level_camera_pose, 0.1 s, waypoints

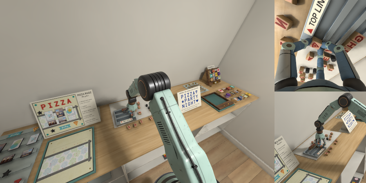R -47 689 545, -2 100 5, -34 -5 94, 20, tips 0 -34 146, 8 5 146, -8 5 146. Base. Camera 736, 0 62 79, 100 0 0
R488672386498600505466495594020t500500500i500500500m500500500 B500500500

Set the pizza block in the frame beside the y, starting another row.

R488672387498600505466495594006t500510497i498495498m502493497
